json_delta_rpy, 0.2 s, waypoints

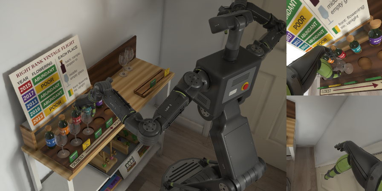R 364 -331 331, 0 0 -100, 96 -27 0, 96, tips 15 -12 123, 21 106 124, 4 106 125, -13 107 122, -28 104 102. L 328 608 154, -1 3 -100, -86 -52 -1, 47, tips 15 -13 124, 24 -74 125, 6 -75 126, -10 -43 56, -22 -42 51. Base. Camera -748 1101 1256, 60 -47 -65, -59 -81 4

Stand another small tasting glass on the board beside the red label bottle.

{"right": {"position": {"x": 0.1, "y": 0.3, "z": 0.1}, "rotation": {"roll": 0.0, "pitch": 0.1, "yaw": 0.0}}, "left": {"position": {"x": -0.1, "y": -0.6, "z": 0.1}, "rotation": {"roll": -0.5, "pitch": 0.1, "yaw": 0.0}, "grip": 0.34, "thumb": {"thumb_x": 0.0, "thumb_y": -1.5, "thumb_z": 0.0}, "index": {"index_x": 0.0, "index_y": 0.5, "index_z": 0.0}, "middle": {"middle_x": 0.0, "middle_y": 1.0, "middle_z": 0.0}, "ring": {"ring_x": 0.2, "ring_y": 0.5, "ring_z": 0.1}, "little": {"little_x": 0.6, "little_y": 0.5, "little_z": 0.4}}, "base": {"forward": -0.1, "left": 0.1, "turn_left": 0.0}}
